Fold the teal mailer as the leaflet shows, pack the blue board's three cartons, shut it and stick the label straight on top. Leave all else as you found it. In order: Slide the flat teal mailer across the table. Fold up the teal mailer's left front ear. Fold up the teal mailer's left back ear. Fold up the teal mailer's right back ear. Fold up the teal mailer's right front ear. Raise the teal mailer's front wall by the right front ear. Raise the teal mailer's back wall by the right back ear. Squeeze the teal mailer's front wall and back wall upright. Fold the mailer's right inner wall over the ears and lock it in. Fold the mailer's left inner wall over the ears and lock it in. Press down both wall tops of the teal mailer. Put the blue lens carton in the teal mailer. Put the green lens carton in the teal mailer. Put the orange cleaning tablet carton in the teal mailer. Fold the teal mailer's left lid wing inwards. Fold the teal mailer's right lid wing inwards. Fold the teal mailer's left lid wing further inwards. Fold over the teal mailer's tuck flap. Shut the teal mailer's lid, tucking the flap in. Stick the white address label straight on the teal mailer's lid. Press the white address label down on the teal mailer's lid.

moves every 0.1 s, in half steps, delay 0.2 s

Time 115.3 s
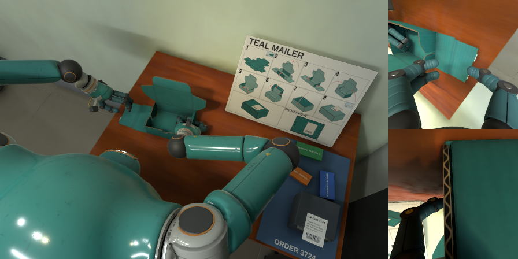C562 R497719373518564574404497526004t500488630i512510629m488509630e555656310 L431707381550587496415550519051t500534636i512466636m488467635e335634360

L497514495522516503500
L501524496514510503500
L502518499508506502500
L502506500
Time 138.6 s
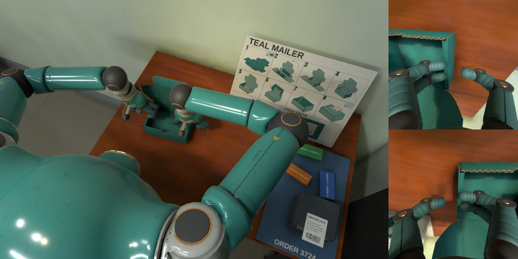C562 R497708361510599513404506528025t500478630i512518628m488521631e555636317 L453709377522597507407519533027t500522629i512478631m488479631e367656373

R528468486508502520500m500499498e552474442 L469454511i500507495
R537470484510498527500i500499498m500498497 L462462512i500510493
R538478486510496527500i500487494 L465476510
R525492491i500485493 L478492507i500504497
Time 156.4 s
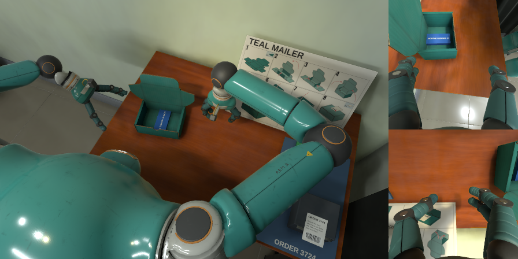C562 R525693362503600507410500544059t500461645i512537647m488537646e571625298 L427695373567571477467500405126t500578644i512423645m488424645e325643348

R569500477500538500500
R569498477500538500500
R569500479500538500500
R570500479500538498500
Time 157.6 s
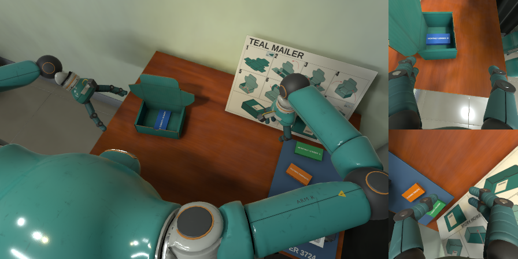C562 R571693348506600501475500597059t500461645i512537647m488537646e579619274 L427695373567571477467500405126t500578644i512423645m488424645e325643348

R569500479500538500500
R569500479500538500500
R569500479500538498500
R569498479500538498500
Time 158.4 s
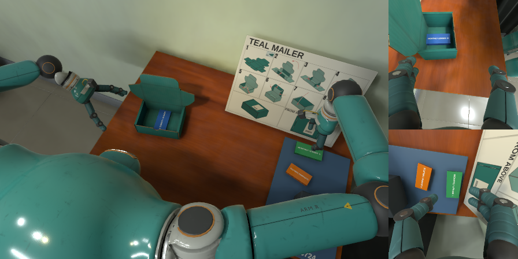C562 R601692339506600498530500595059t500461645i512537647m488537646e580619269 L427695373567571477467500405126t500578644i512423645m488424645e325643348

hold
hold
R488520507t500501500
R478544515t500504500i500497500m500497500
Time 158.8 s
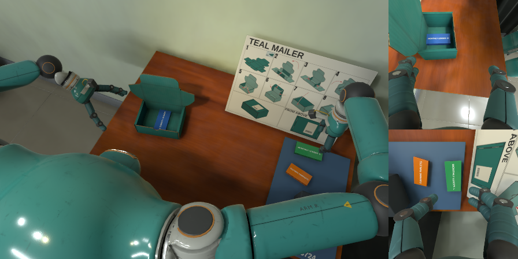C562 R604693338506600498536500593059t500461645i512537647m488537646e580619269 L427695373567571477467500405126t500578644i512423645m488424645e325643348

R481570512t500501500i500499500m500499500
R491582504t500504500i500497500m500497500
R498576500t500499500i500500499m500499500
R500558500i500500499m500500501
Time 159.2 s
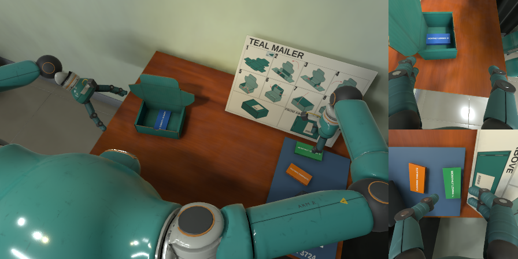C562 R600704340506600497535500594056t500464645i512536647m488536647e580625272 L427695373567571477467500405126t500578644i512423645m488424645e325643348

R500540500i500501500m500501500
R500528500500500498500
R500516498
hold
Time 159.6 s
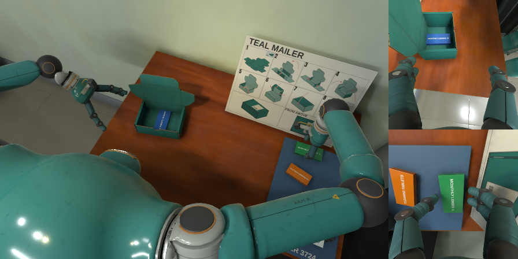C562 R600715341506600498535500593056t500463645i512536646m488536647e580630274 L427695373567571477467500405126t500578644i512423645m488424645e325643348

hold
hold
R500502502
R500504502
R500504500
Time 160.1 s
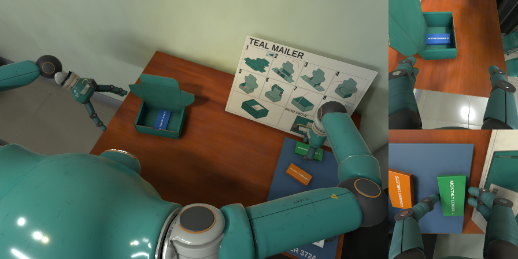C562 R600717340507600498535500593056t500463645i512536647m488536647e579630274 L427695373567571477467500405126t500578644i512423645m488424645e325643348

hold
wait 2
R500504500
R500506500
hold
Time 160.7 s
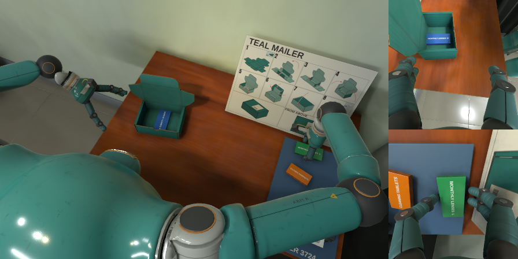C562 R600717341507600498535500594056t500463645i512536647m488536647e579631275 L427695373567571477467500405126t500578644i512423645m488424645e325643348

hold
R500502500t500505500i500495500m500495500
R500500500
Ri500495500m500495500
Rt500505500i500495500m500495500
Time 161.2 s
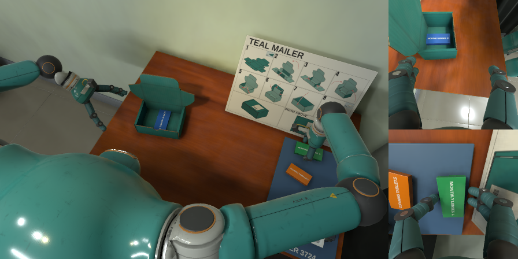C562 R600717340507600497535500594054t500464645i512535647m488534647e579631275 L427695373567571477467500405126t500578644i512423645m488424645e325643348

R500500500t500505500i500495500m500495500
Ri500495500m500495500
Rt500501500i500499500m500499500
Rt500504499i500496499m500497499
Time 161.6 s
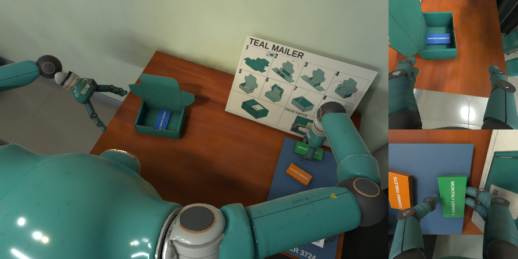C562 R600717341507600498535500593045t500468645i512531647m488530647e579631275 L427695373567571477467500405126t500578644i512423645m488424645e325643348

Rt500508498i500494498m500494498
Rt500509498i500493498m500493498
Ri500492498
Rm500493499
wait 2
R500474500
R500444500
R500416500e504452484
R496408501
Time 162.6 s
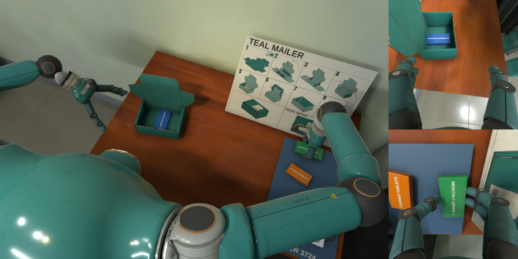C562 R601714341507600497536500593043t500469645i512530646m488529647e580628273 L427695373567571477467500405126t500578644i512423645m488424645e325643348

R483418504500492502500
R467440509497482503500
R452468514497472503500
R439486517500466502500
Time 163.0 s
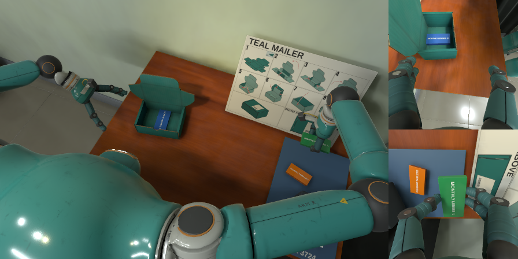C562 R598696341507600498532500595043t500469645i512530646m488529647e580620271 L427695373567571477467500405126t500578644i512423645m488424645e325643348

R435498516499462504500
R435500516497462503500
R434500518497462503500
R432500517499462504500
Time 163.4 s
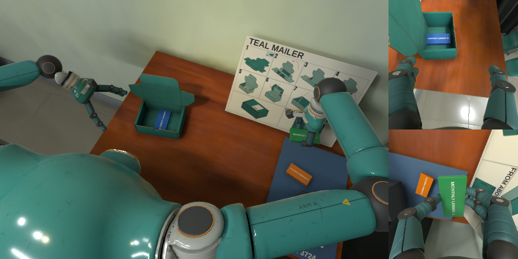C562 R585693344505600498507502600043t500469645i512530646m488529647e580619272 L427695373567571477467500405126t500578644i512423645m488424645e325643348

R432498517499464504500
R435498516499464504500e495496523
R435500516497464503500e494498525
R435500516497464503500
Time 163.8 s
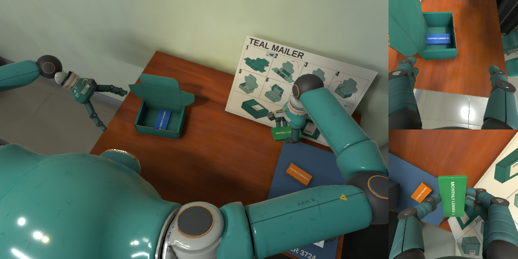C562 R570693347504600498479502598043t500469645i512530646m488529647e579620276 L427695373567571477467500405126t500578644i512423645m488424645e325643348

R432502517499462504500
R434496518499462504500
R435498516499462504500
R435498516499464504500
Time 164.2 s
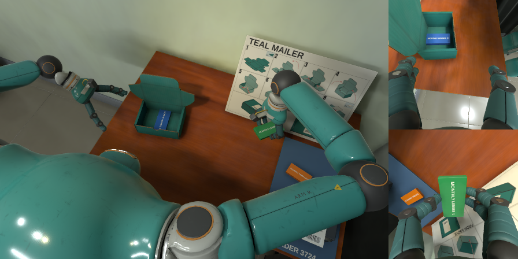C562 R556693350502600498453503588043t500469645i512530646m488529647e578621282 L427695373567571477467500405126t500578644i512423645m488424645e325643348

R435498516497464503500
R434500518497462503500
R434500518499462504500
R435498516500464502500e482504541
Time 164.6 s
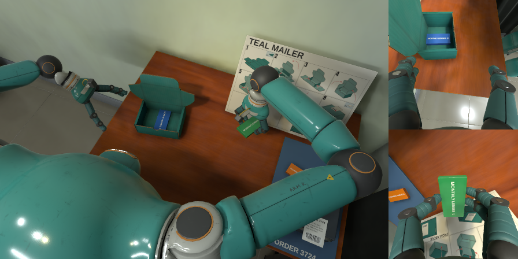C562 R542692353501600497430503571043t500469645i512530646m488529647e575624290 L427695373567571477467500405126t500578644i512423645m488424645e325643348

R432498517500464502500e479502545
R430500517499464504500
R426500518499464504500
R419502520500464502500
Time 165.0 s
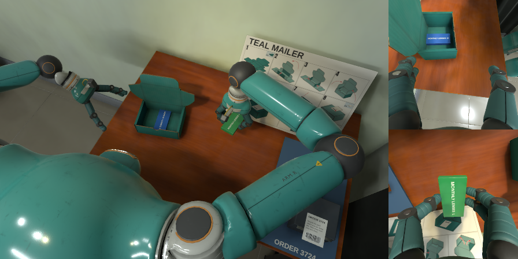C562 R527692357500600496413502549043t500469645i512530646m488529647e570625299 L427695373567571477467500405126t500578644i512423645m488424645e325643348

R410506524502468500500
R405510527504476501500
R402514527504484501500e444512563
R403516527506492499500
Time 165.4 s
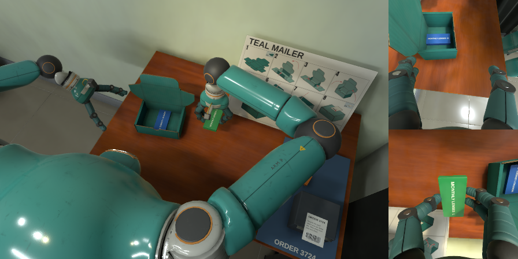C562 R509693361500600497404501527043t500469645i512530646m488529647e561629312 L427695373567571477467500405126t500578644i512423645m488424645e325643348

R403518527507496497500
R403518527509500498500
R405518527508500500500
R408520526508500500500
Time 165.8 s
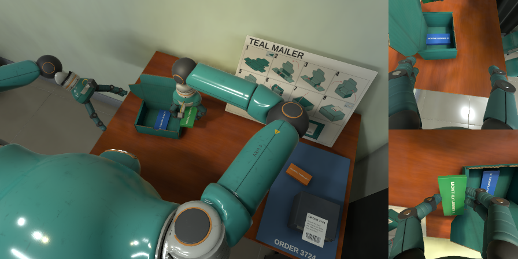C562 R488697366501600501402501521043t500469645i512529646m488529647e547632324 L427695373567571477467500405126t500578644i512423645m488424645e325643348

R419516522506500499500
R434512518506500499500
R465506510e470498516
hold
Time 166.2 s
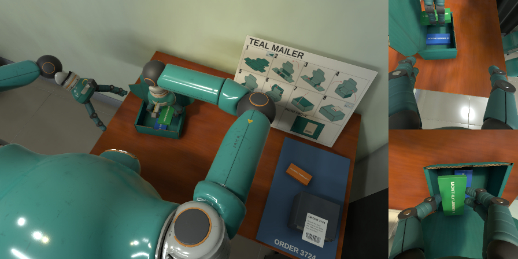C562 R469700371501600505402500521043t500469645i512529646m488529647e533635332 L427695373567571477467500405126t500578644i512423645m488424645e325643348

hold
hold
R500524500
R498550500
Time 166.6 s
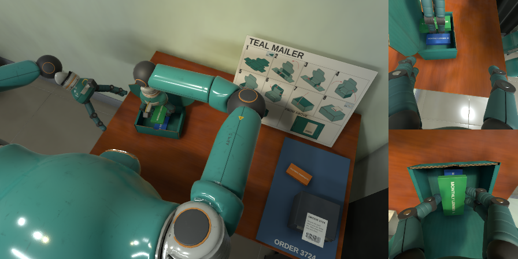C562 R466701372501600507402500521043t500469645i512529646m488529647e531635333 L427695373567571477467500405126t500578644i512423645m488424645e325643348

R498558500
R500552500
R500542500
R500528500
